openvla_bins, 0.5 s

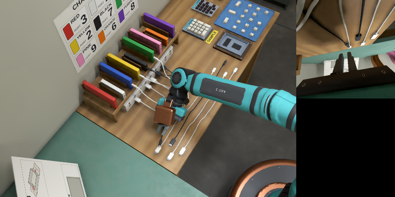R 54 127 1234, -37 89 27, 84 45 -31, 13. Camera 1199, -6 -48 -87

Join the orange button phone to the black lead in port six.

128 145 151 127 128 127 30
